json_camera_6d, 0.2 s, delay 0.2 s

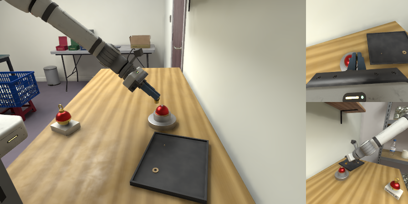R 11 -24 664, 76 64 9, -25 42 -87, 4. Camera 1272, -1 -90 -43
{"arm": {"position": [0.011, -0.024, 0.664], "rotation": [0.599, -0.638, -0.484, -0.251, 0.424, -0.870], "gripper": 0.004}}

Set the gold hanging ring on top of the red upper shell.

{"arm": {"position": [0.019, -0.024, 0.675], "rotation": [0.599, -0.638, -0.484, -0.252, 0.424, -0.870], "gripper": 0.000}}
